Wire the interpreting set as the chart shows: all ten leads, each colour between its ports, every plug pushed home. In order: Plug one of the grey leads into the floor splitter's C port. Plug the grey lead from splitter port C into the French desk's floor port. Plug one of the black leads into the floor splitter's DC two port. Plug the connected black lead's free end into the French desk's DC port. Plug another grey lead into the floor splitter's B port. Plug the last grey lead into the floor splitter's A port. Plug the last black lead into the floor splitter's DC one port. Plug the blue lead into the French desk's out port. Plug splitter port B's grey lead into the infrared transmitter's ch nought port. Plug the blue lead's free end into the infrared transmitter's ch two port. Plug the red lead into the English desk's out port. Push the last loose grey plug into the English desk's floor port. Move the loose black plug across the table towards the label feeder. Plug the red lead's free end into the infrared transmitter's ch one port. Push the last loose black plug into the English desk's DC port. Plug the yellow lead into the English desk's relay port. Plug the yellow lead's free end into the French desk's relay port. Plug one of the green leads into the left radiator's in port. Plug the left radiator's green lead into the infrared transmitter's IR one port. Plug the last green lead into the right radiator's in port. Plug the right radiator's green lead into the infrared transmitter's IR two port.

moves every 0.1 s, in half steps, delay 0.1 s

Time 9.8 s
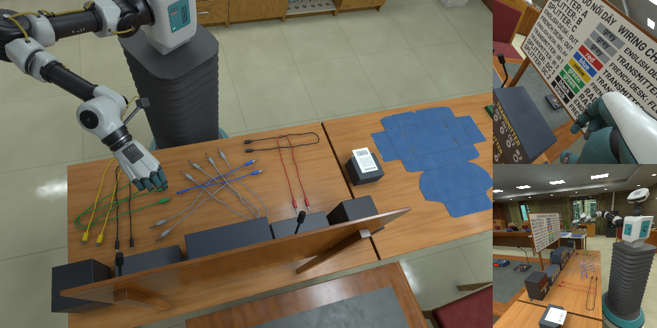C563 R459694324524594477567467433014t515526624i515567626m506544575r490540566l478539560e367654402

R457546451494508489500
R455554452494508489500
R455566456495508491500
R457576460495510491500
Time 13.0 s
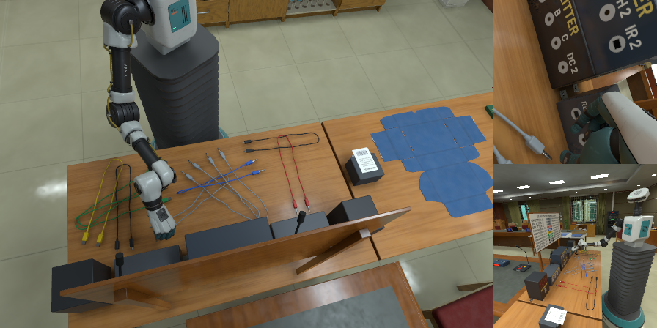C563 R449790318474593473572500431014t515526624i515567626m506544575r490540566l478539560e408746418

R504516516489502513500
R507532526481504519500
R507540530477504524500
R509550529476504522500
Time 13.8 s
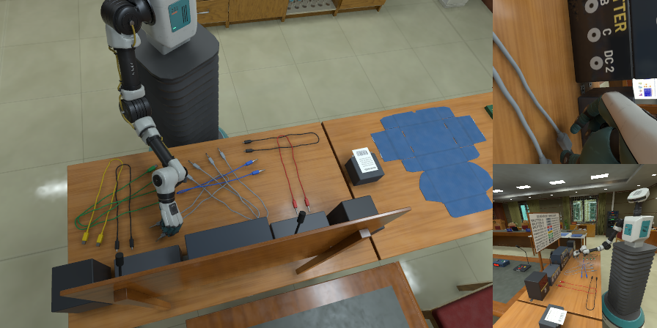C563 R450805323457580458570500429014t515526624i515567626m506544575r490540566l478539560e417753429

hold
R499500503
hold
Ri500502500
Rt501505500i501495500
hold
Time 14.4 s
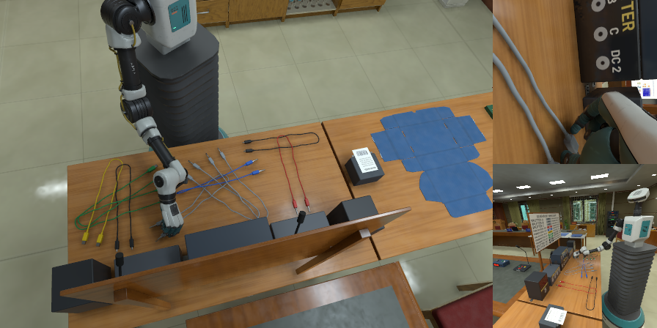C563 R450806323457580458570500429013t514526624i515566625m506544575r490540566l478539560e417753429

hold
Rt500504500i500493500
Rt500504500
Rt500504500i501493499
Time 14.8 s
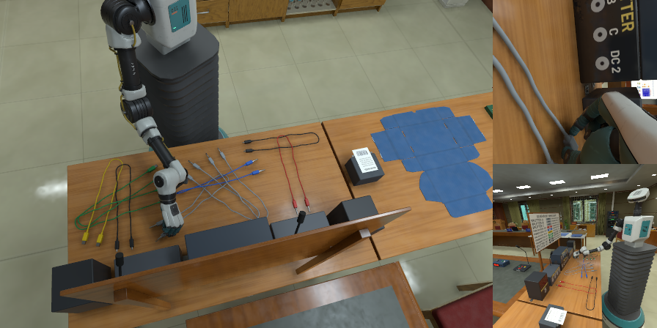C563 R450805323457580457570500429005t515532624i515562626m506544575r490540566l478539560e417753429

Rt500504500i501491499
Rt500502500
Rt500504499i501493498m500500499r500500499
Rt501509497i502489496m500500497r500500497l501500498
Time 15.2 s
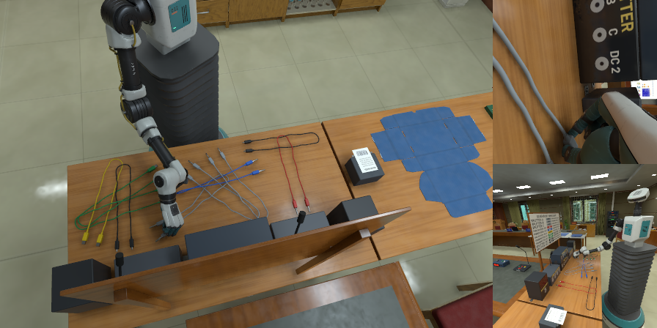C563 R450805323457580457570499429003t515533625i515559627m506544575r490540566l478539560e417753429

Rt502514495i503486494
Rt501513496m500500497r500500497l501500497
Rt501513496i503484495m500500497r500500497l501500497
Rm500500497
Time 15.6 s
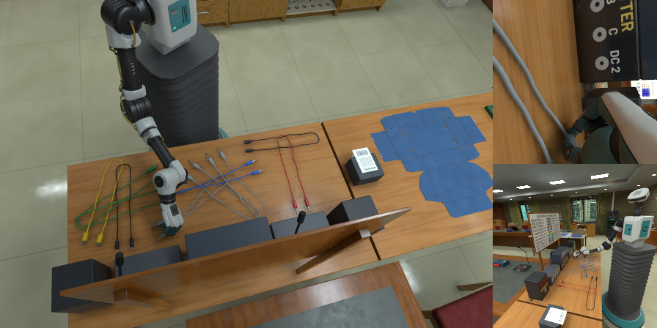C563 R450805323457580457570499429001t515535624i516559626m506544570r490540562l479539556e417753429

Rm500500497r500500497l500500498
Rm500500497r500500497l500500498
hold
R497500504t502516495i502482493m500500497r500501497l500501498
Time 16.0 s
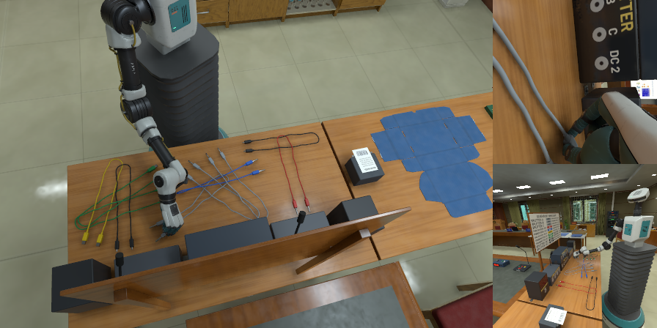C563 R450805323457580457570499429001t515535624i516558627m506544567r490540559l479539554e417753429

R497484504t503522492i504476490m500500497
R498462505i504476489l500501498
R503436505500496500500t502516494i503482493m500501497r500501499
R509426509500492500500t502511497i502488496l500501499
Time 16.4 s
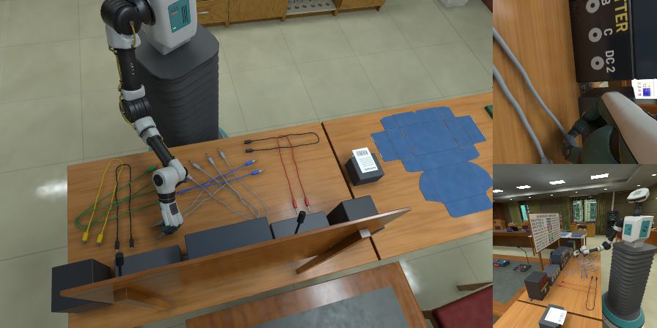C563 R450800324457580457571500429001t515534624i516557626m506544564r490541557l478540552e415753430

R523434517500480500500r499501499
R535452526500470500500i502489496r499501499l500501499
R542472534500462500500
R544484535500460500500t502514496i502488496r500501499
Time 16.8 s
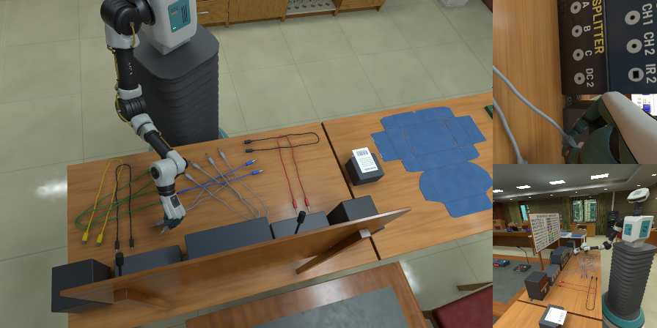C563 R456790327465580451582500442003t515533625i516557626m506545563r490542556l478541551e411753431

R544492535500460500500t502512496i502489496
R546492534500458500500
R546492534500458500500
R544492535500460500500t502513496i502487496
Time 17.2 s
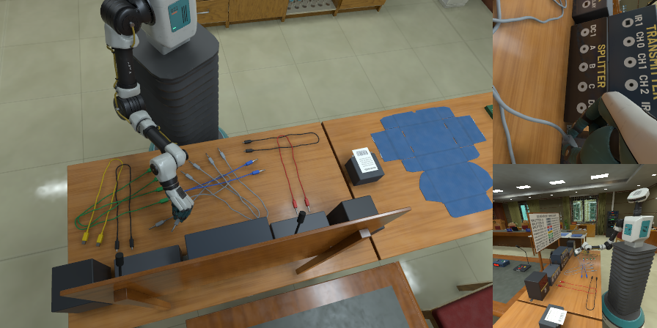C563 R465790333479579443594500466002t515534624i516558626m506545563r490543556l478542551e409754434

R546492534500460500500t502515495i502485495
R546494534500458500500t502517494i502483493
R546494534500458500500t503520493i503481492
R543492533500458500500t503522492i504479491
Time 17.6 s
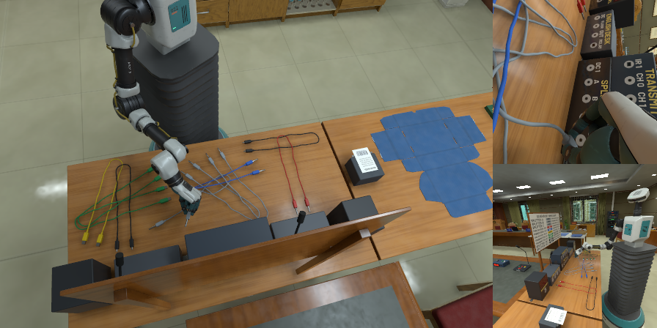C563 R475789340497579439600501495002t515534624i517557626m506545563r490543556l478542551e409754434

R544494531500458500500t503524490i504477490
R546496522500460500500
R547504502502464499500
R544512480502470499500t504523491
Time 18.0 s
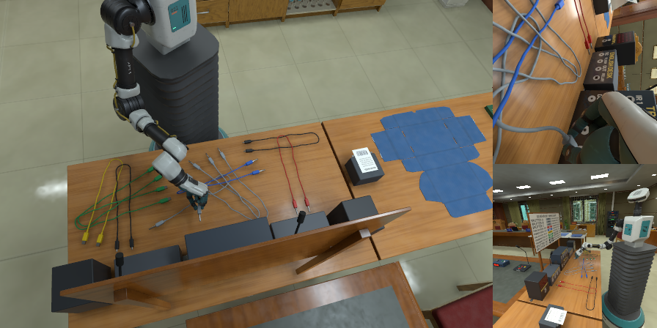C563 R483789343510579440598501518001t515535624i517557626m506545563r490543556l478542551e411753432

R536520458502480499500
R526524447
R518520449
R512514459
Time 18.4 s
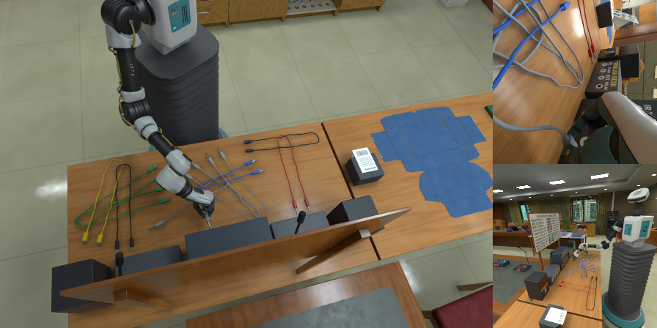C563 R488794334516580442596500527001t515535624i517557626m506545563r490543556l478542551e419749423

R506506478
Rt504520493i502480492
Rt504513496i501487495
Rt504511497i501489497
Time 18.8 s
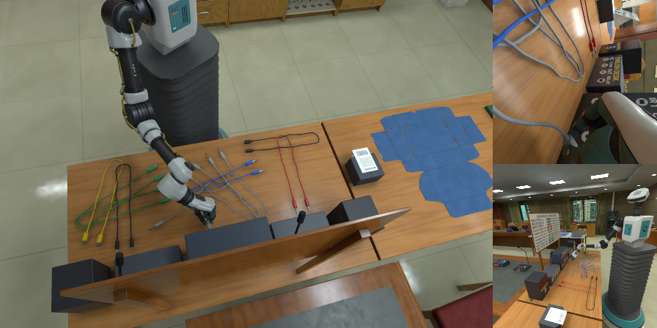C563 R489795331516580442596500527002t515534624i516557626m506545563r490543556l478542551e422748420

hold
R503496496
R506496485505500502500
R507496480508500502500
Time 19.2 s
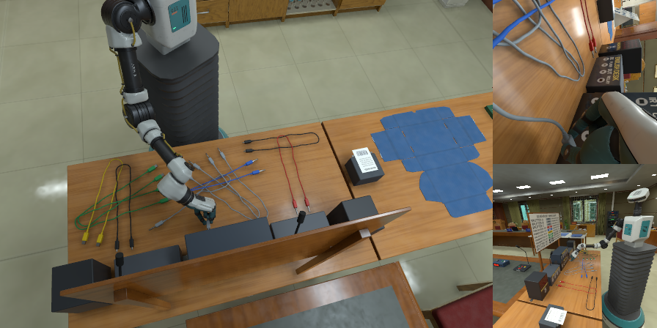C563 R490795330516580442596500526002t517534624i516558627m506545563r490543556l478542551e423747419

R506496481508500502500
R503498485
R504494486
R502494492t500512497i502488496
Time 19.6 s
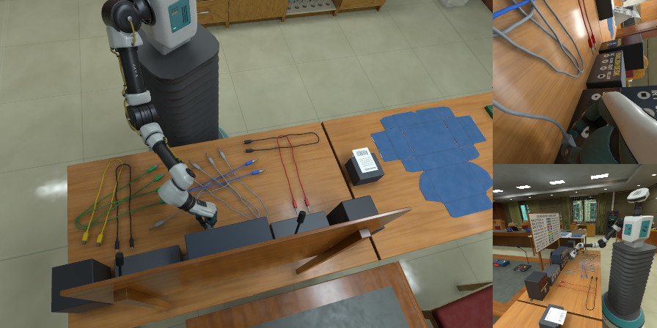C563 R491795326515583446596500527002t519534624i516558627m506545563r490543556l478542551e426743415

R503494496
Rt497513496i502486495
Rt498515494i503483493
Rt498518493i504481492
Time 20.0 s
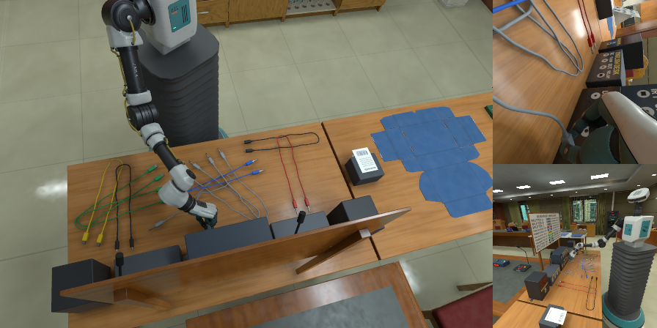C563 R491795326515583446596500527002t519535624i516558626m506545563r490543556l478542551e427743414

Rt498520492i504479491
Rt498523491i504476489
R499496507
R500494512
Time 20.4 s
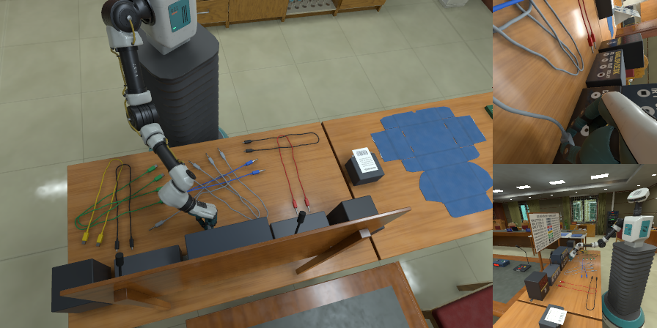C563 R491795326515583446596500526001t517535624i517558626m506545563r490543556l478542551e427743414

R497496515t500522491
R498496517t500516495i503483494
Rt500510497i502488496
hold
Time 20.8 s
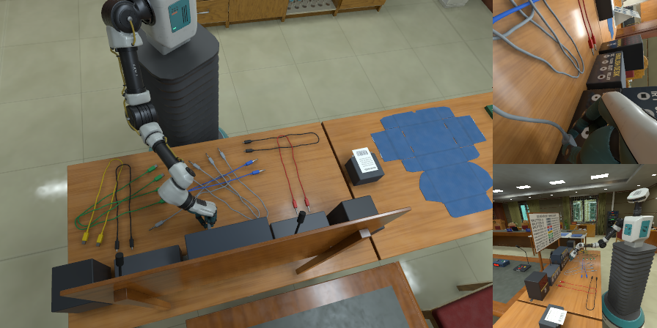C563 R490795328515582445596500526002t515534624i516558626m506545563r490543556l478542551e425745416

hold
Rt501512496i502488496
hold
R500496500
R502494495500502500500
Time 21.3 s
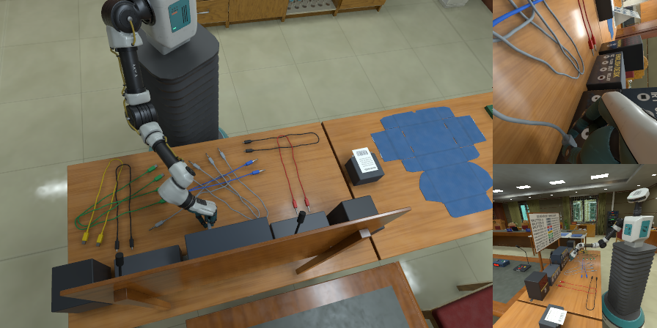C563 R490795328515582445596500527002t515534624i516558626m506545563r490543556l478542551e425745416

R503492489
R505492488
R504494491
hold
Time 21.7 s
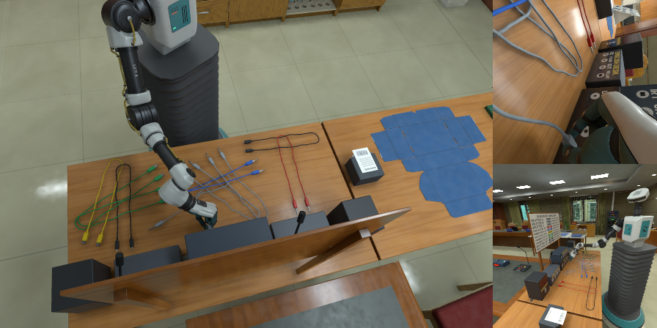C563 R491795326514582445597500526002t515534624i516558626m506545563r490543556l478542551e427743415

hold
hold
R501496497t501514496i502486495
R500496488t502518494i503482493
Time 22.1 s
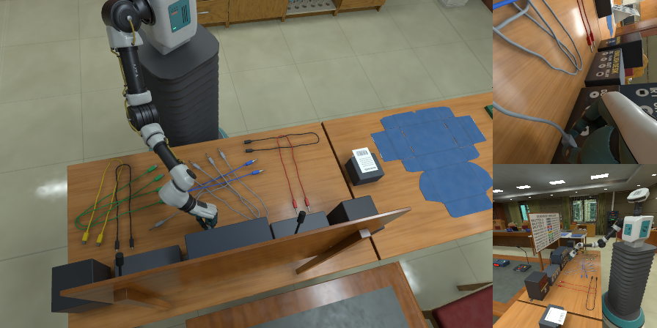C563 R491795325514582445597500526002t515534624i516558626m506545563r490543556l478542551e427743414

R502494483t502519493i503481492
R501492481
R501492481t502521492i504480492
R501492477t502525490i505476490
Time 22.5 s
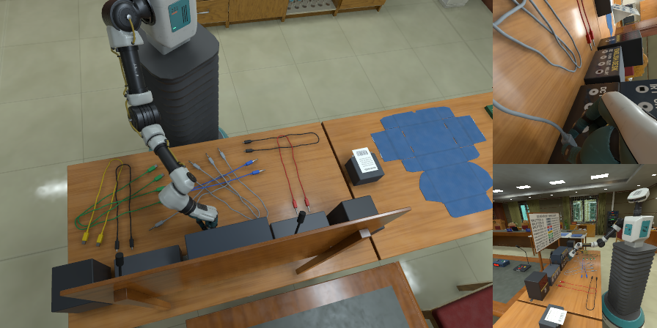C563 R491794322515583446597500526002t516535624i516558626m506545563r490543556l478542551e430740411

R502494478t502528488i505472487
R504492477t501530486i503468483
R503492473497502499500t501533483i507464480
R504492470t502536481i508462477
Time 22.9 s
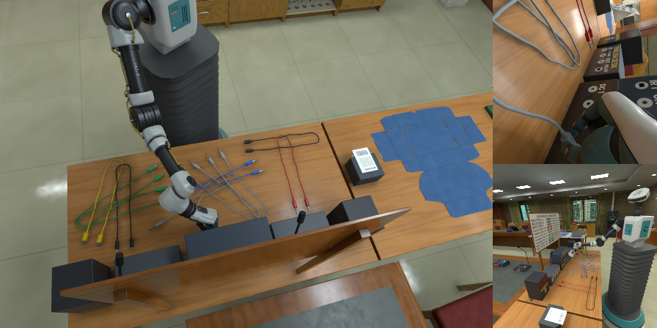C563 R492794320515583446597500526001t518536624i517558626m506545563r490543556l478542551e432737409

Rt501536481
hold
hold
R500494496
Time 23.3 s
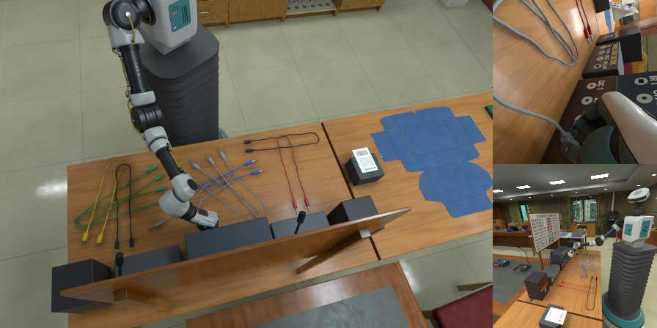C563 R492794318515583446597499526000t518536624i516558626m506545563r490543556l478542551e433736407

R499494503
R499496507
R499496510
R499494510
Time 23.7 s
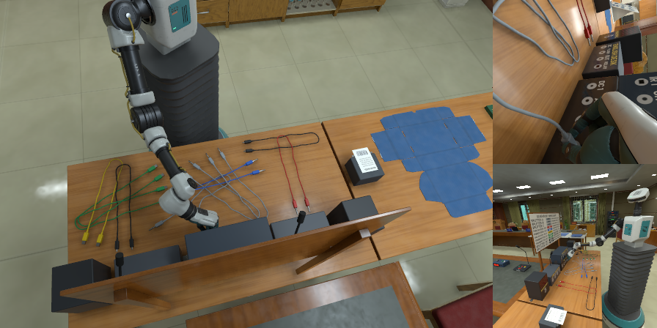C563 R492795319515582445597500525000t517536624i516558626m506545563r490543556l478542551e432738409

Rt502533483i508464480
R500494509t503534482i508463479
Rt503536481i508462478
hold
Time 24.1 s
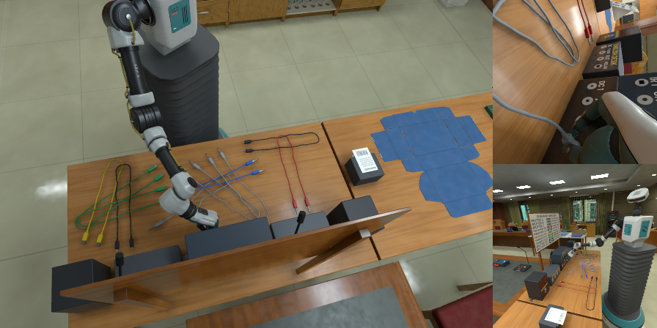C563 R492795319514582445597500525000t516536624i516558626m506545563r490543556l478542551e432738409

Rt501519492i504479491
Rt501500500i500499500
Rt500498500i499502500
Rt500496500i498504500
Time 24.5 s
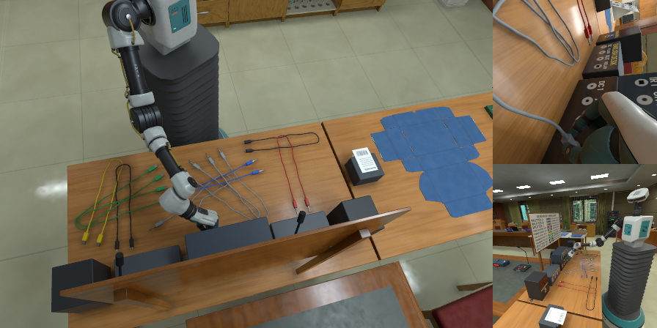C563 R492794319514582445597500525004t516534624i516560627m506545563r490543556l478542551e431738410

Rt500491500i499510499m500500502r500499502l500499501
Rt500491500m500497504r500498506l501498505
Rt500495500i500505499m500500505r500499504l500499504
Rm500498506r500499503l501498504
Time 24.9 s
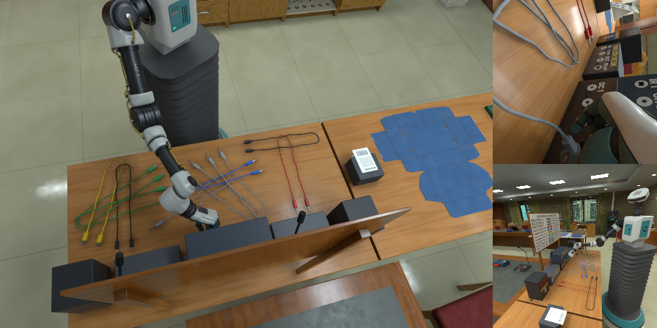C563 R492794320514582445597500525016t515525624i515569625m506543566r490541560l478540554e432738410

Rt500501500i500499500m500500507r500499505l501499504
Ri500499500l501499504
R499496503m500501504r500500504l500501503
Rr500500502l500500501
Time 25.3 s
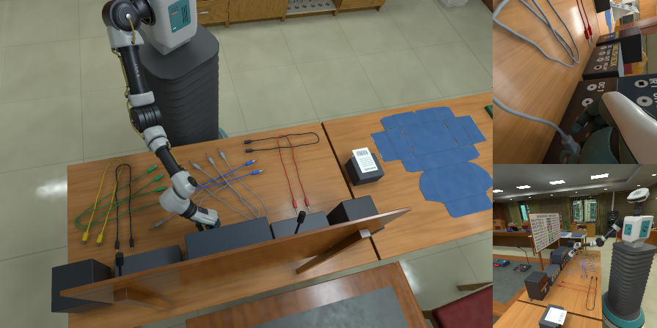C563 R492795320514582445597500525015t516526624i515568625m506543574r490540566l478539559e432738410

Rl500500501
R500492504
R498478513
R495462523
R487448548
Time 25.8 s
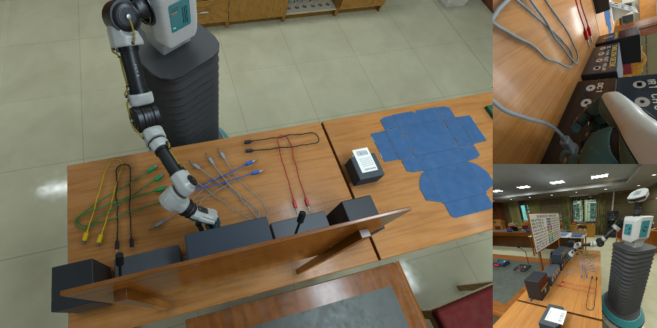C563 R492792321514582445597500525015t516526624i515568625m506543574r490540566l478539560e429740411

R481444570
R472446591500504500500
R463452595503512501500
R455468580504524500500
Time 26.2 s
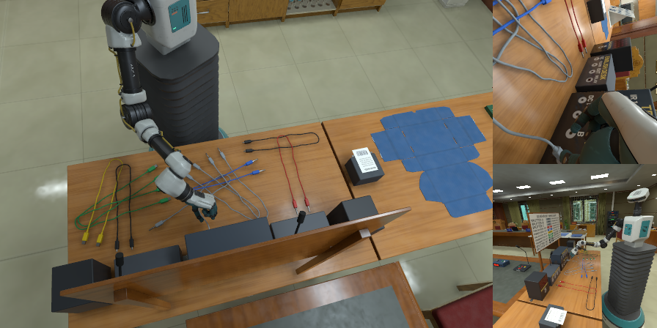C563 R487782336513582445597500522015t515526624i515568625m506543574r490540566l478539560e416749422

R448482551507534501500
R447496524509540500500
R450502509509542500500
R454508503509544500500
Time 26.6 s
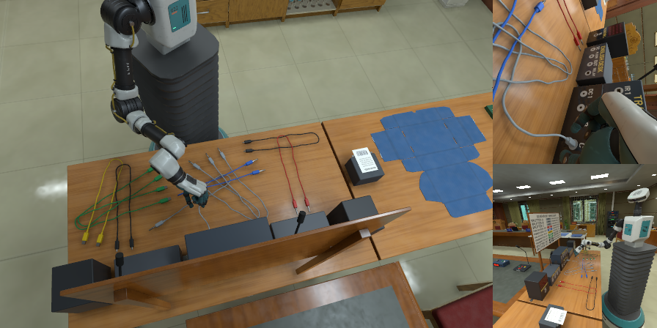C563 R477781343500585448600499499015t515526624i515568625m506543574r490540566l478539560e407752429

R454508500507544501500
R454508500507542501500
R453506498506542499500
R453506498506542499500
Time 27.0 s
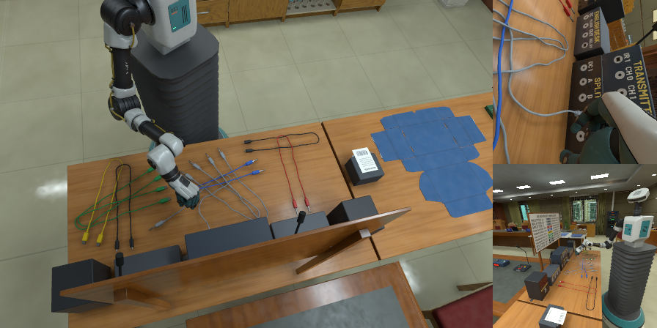C563 R467783342487588454596499471015t515526624i515568625m506543574r490540566l478539560e404753433

R453506498505542497500
R452508499505542497500
R452508499507542496500
R453506498507542496500
